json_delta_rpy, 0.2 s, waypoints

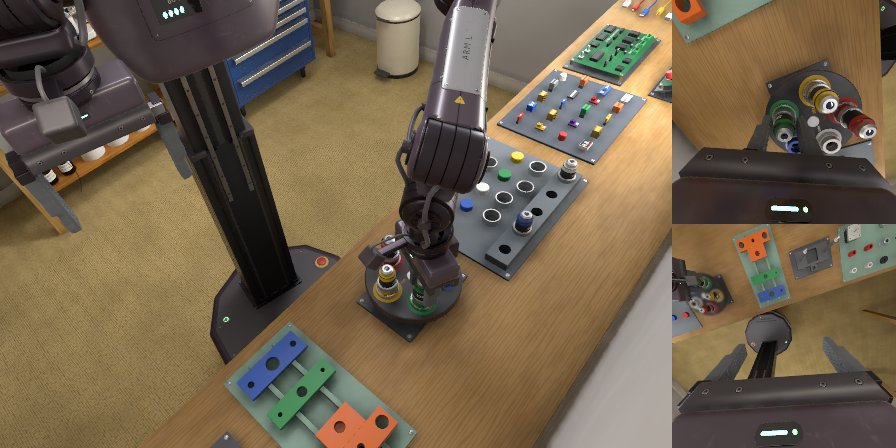R 394 -206 1258, 0 0 -100, 0 -100 0, 110. L 522 99 938, 0 0 -100, -97 22 0, 36. Base. Camera 813 -184 1581, -58 29 -76, 55 83 -10

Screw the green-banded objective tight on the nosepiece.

{"right": {"position": {"x": 0.0, "y": -0.2, "z": -0.3}, "rotation": {"roll": 0.0, "pitch": 0.1, "yaw": 0.0}}, "left": {"position": {"x": -0.6, "y": -0.1, "z": 0.2}, "rotation": {"roll": 0.0, "pitch": 0.1, "yaw": 4.5}, "grip": 0.00}}
